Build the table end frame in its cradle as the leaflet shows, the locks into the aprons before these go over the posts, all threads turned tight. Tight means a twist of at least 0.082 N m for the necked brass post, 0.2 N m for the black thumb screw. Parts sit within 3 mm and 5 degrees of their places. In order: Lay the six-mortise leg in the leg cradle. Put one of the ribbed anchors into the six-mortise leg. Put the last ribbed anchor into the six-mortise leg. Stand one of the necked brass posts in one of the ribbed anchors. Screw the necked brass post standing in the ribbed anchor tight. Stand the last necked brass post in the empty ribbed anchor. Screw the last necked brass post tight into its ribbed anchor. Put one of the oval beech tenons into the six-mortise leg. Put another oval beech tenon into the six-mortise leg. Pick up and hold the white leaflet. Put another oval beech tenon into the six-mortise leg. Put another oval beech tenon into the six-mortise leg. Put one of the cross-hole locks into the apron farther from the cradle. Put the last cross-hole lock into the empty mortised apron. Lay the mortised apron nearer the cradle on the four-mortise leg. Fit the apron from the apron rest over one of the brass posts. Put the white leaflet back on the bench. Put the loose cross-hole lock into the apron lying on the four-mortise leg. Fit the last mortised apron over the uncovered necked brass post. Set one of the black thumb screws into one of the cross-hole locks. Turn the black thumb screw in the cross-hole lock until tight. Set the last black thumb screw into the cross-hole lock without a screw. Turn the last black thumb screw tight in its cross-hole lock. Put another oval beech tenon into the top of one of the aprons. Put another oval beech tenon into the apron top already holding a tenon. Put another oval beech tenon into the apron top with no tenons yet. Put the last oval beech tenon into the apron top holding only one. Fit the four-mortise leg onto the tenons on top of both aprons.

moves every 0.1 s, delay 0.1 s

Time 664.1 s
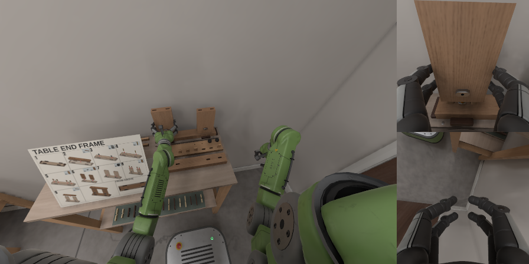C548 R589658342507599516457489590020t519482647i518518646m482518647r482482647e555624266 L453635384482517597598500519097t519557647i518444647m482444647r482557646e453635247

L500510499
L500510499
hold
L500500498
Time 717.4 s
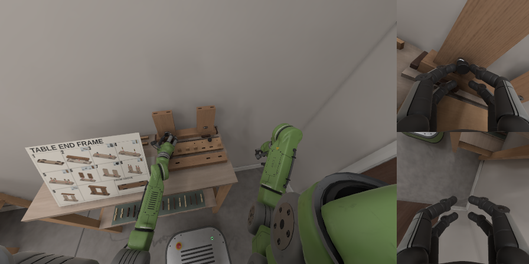C548 R589655342507599516457489590020t519482647i518518646m482518647r482482647e555622267 L457651376497522598580442515022t518519647i518480647m482481646r482519646e452637238

Lt500492497i500510497m500507498r500493498
Lt500480492i500525489m500521490r500479490
Lt500470485i500538479m500533480r500467480
Lt500469484i500539476m500530481r500470481
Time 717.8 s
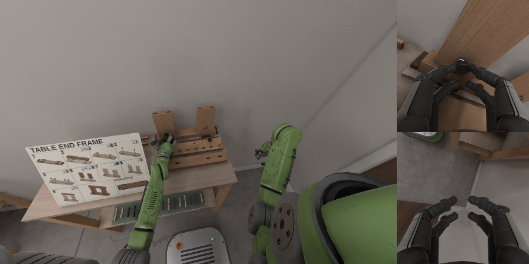C548 R589655342507599516457489590020t519482647i518518646m482518647r482482647e555622267 L457652376497522598580442515020t518518647i518482647m482490644r482510644e452637238

L499500498500500504500t500472486i500537479m500522487r500478487
L497500498497500521500t500474487i500535481m500520489r500480489
L495501498493500539500t500475488i500534482m500518490r500482490
L494501499491500550500t500476489i500532483m500517491r500483491
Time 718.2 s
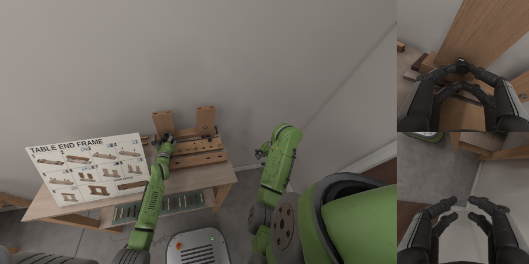C548 R589655342507599516457489590020t519482647i518518646m482518647r482482647e555622267 L456652376495523597586452516018t518517646i518482646m482495641r482505641e452637238

L493500498491500552500t500477490i500531485m500516492r500484492
L493498498491500553500t500478490i500530485m500515492r500485492
L494497499491500553500t500478491i500529486m500514493r500486493
L495496499491500552500t500479491i500528487m500513493r500487493
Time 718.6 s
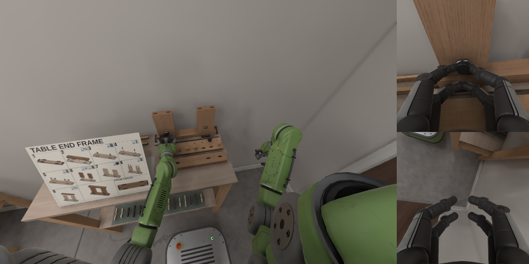C548 R589655342507599516457489590020t519482647i518518646m482518647r482482647e555622267 L453652375477526594596524517019t518517646i518482646m482495642r482505642e453636241

L495495499491500552500t500480492m500512494r500488494
L496494499491499552500t500481492i500526488m500511494r500489494
L497493499491499552500t500482492i500525489m500510495r500490495
L499493499491500552500t500482493i500524490m500509496r500491496
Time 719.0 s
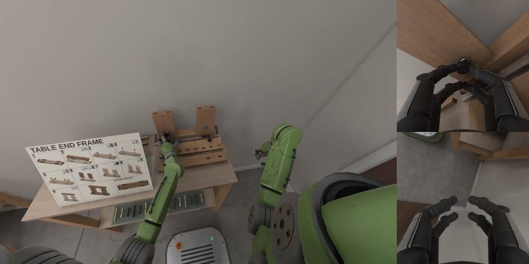C548 R589655342507599516457489590020t519482647i518518646m482518647r482482647e555622267 L451651375461515591553584509019t518517647i518482646m482495642r482505642e454635244

L499493499491500549500i500523490
L499495499495500532500t500483493m500508496r500492496
Li500522490
Lt500484494i500521492m500507497r500493497
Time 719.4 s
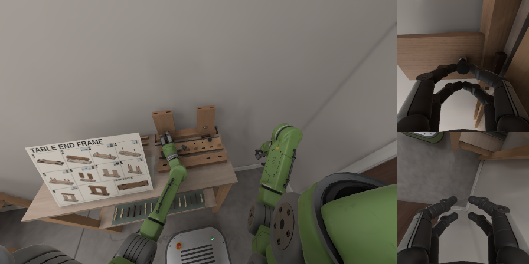C548 R589655342507599516457489590020t519482647i518518646m482518647r482482647e555622267 L450648375456499590492600497019t518517647i518482646m482494642r482506642e455636246

L500499499m500506497r500494497
Lt500488496i500516494m500505498r500495498
L500499499500500498500t500496498i500506498m500502499r500498499
L500499498501500497500t500501500i500499500m500499500r500501500
L500499498501500495500t500501500m500499500r500501500
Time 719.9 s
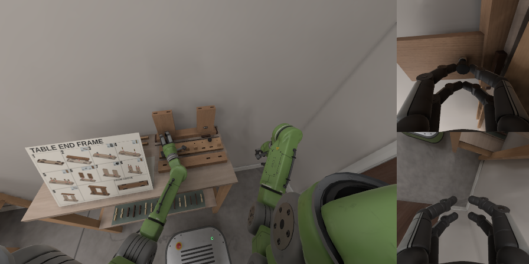C548 R589655342507599516457489590020t519482647i518518646m482518647r482482647e555622267 L450648375456499590491600497020t518518647i518482647m482494642r482506642e455636246

L499500499501500490500t500501500i500498500m500498500r500502500
L499501499501499474500t500501500i500498500m500498500r500502500
L500503499501498458500t500504499i500495500m500492501r500508501
L502504498503498450500i500497500m500490503r500510503
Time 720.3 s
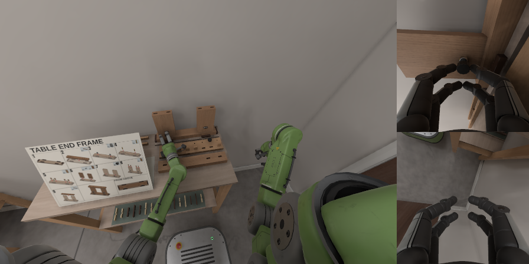C548 R589655342507599516457489590020t519482647i518518646m482518647r482482647e555622267 L450648375456505590510600499024t518520648i518480647m482492643r482508643e455635245

L502504499505497449500m500489503r500511503
L502504499507496449500t501500500m500492503r500508503
L504503500508496450500t500499500m500495501r500505501
L504503499509496450500m500497501r500503501
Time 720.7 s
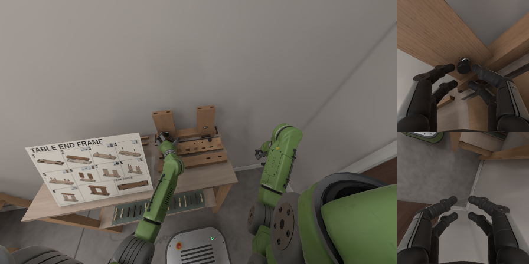C548 R589655342507599516457489590020t519482647i518518646m482518647r482482647e555622267 L451651375465528589573568508031t518524647i518477647m482481646r482519646e454633244

L505501500510496450500
L505501500510496450500
L505500500511497451500m500499500r500501500
L505500500514498451500
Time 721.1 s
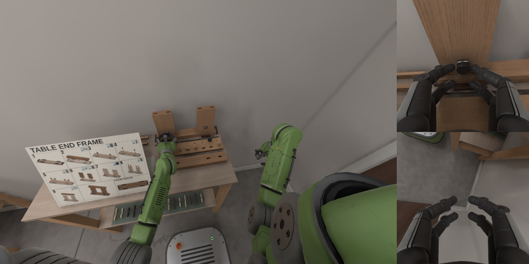C548 R589655342507599516457489590020t519482647i518518646m482518647r482482647e555622267 L454652375482534592598502518030t518523647i518477647m482478647r482522647e453634241

L504499500515499454500
L502499500511499471500
L500500499504500489500
L501499499501500498500
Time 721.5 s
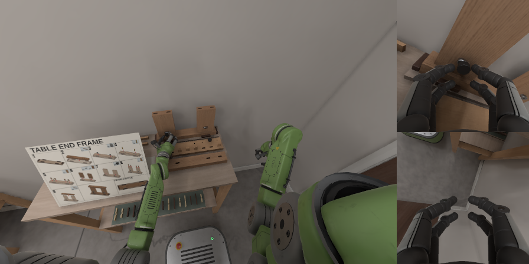C548 R589655342507599516457489590020t519482647i518518646m482518647r482482647e555622267 L456652376497522597581444515030t518523647i518477647m482477647r482523646e452637238

hold
hold
Lt500497500i500503500m500503500r500497500
L500500499t500495500i500506500m500505500r500495500
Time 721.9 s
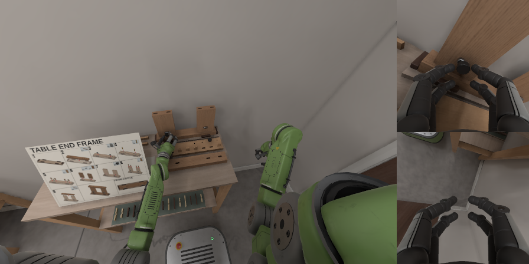C548 R589655342507599516457489590020t519482647i518518646m482518647r482482647e555622267 L456651376497521598580442515030t518523647i518477647m482477647r482523647e452637238

Lt500495500
Lt500495500i500506500m500505500r500495500
Lt500499500i500502500m500501500r500499500
Lt500488495i500518493m500516494r500485494
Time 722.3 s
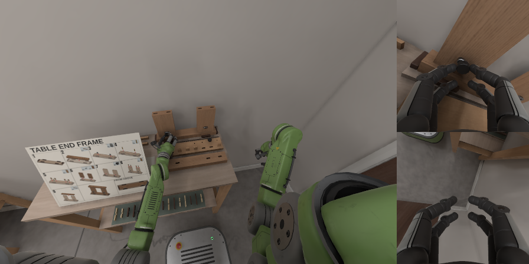C548 R589655342507599516457489590020t519482647i518518646m482518647r482482647e555622267 L457652376497521598580442515022t518519647i518481647m482483647r482517647e452637238

Lt500478489i500532483m500529485r500471485
Lt500473485i500538477m500533480r500467480
L500499499499500504500t500475487i500535480m500521487r500479487
L498500499496500521500t500475488i500535481m500520489r500479489
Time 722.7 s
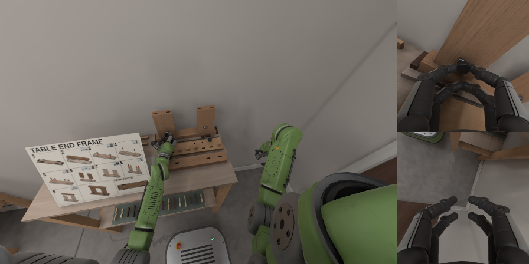C548 R589655342507599516457489590020t519482647i518518646m482518647r482482647e555622267 L457652376497521598580442515018t518517646i518483646m482495641r482505641e452637238

L496501499493500540500
L494501499492500550500
L494500499491500552500t500476489r500480489
L494498499491500552500t500477489i500534482m500520489r500481489
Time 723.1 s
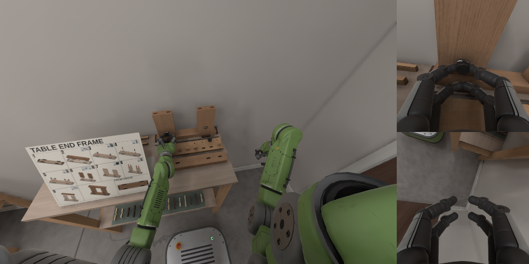C548 R589655342507599516457489590020t519482647i518518646m482518647r482482647e555622267 L455652376484526595598495518018t518517646i518483646m482495642r482505642e452636240

L494497498490500552500t500478490i500533483m500519490r500482490
L495496499490500553500i500532484m500518490r500483490
L495495499491500553500t500478491r500484491
L496494499491500552500t500479491i500531485m500517491
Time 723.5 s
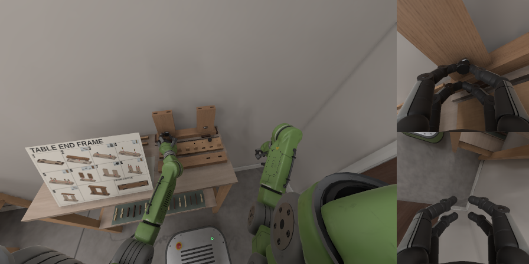C548 R589655342507599516457489590020t519482647i518518646m482518647r482482647e555622267 L452651375465520592574566513018t518517646i518483646m482494642r482505642e454635243

L497494499491500552500
L498494499491500552500t500479491i500529486m500516492r500485492
L499494499492500549500t500480491m500515492r500486492
L499495499495500531500t500480492i500528487r500486493
